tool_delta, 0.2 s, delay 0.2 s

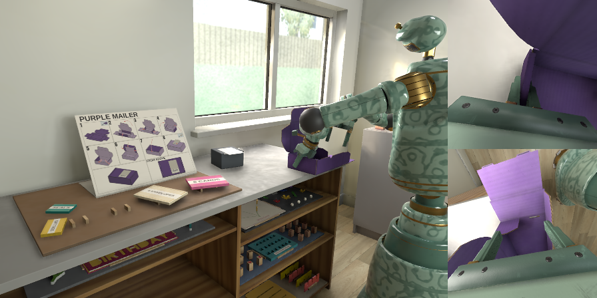R 583 330 1541, -22 97 -6, 64 10 -76, 88. L 352 411 1399, -31 88 36, 75 0 66, 9. Base. Camera 440, 0 23 97, 100 -1 0

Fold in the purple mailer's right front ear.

R504515498498499501460 L498500505500500500491 B500500500
